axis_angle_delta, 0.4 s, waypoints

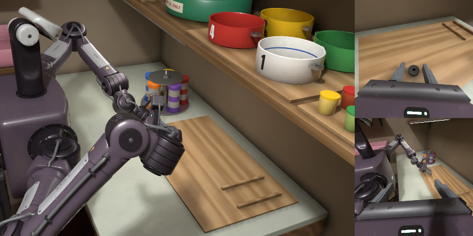R 254 -322 327, 21 91 -36, 98 -22 0, 110. L 509 40 39, 71 -41 -57, -50 -87 0, 46. Base. Camera -54 -1059 827, 41 77 -50, 90 -44 5

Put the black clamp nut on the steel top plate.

right position: 0.0 0.0 0.0
left position: 0.0 0.0 -1.0; rotation: -0.94 -0.14 0.31 0.1; gripper: 3.9
base: 0.0 0.0 0.0
